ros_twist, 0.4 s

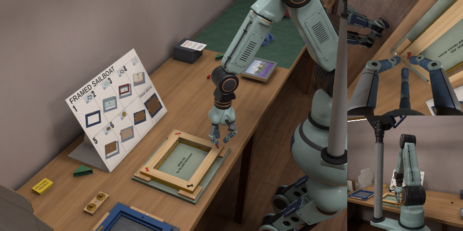R 294 238 65, 0 0 -100, 97 24 0, 24, tips 0 -20 147, 17 10 146, -18 10 147. Base. Camera -107 1350 1021, 38 -71 -59, -88 -47 0

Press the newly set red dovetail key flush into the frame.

twist: {linear: {x: -0.010, y: -0.013, z: -0.031}, angular: {x: 0.00, y: 0.00, z: 0.00}}
gripper: {position: 0.024}
thumb: {thumb_x: 0.000, thumb_y: 0.000, thumb_z: 0.000}
index: {index_x: 0.000, index_y: 0.000, index_z: 0.000}
middle: {middle_x: 0.000, middle_y: 0.000, middle_z: 0.000}
cmd_vel: {linear: {x: 0.000, y: 0.000}, angular: {z: 0.000}}
